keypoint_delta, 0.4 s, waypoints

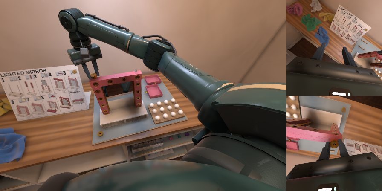R -228 287 434, 0 100 0, -77 0 -64, 27. L -470 120 115, -45 71 54, 77 0 64, 54. Base. Head -35 44. Camera 612, 0 70 72, 100 0 0

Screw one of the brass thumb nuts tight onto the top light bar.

R501502501504500462496500538 L500500500 B500500500
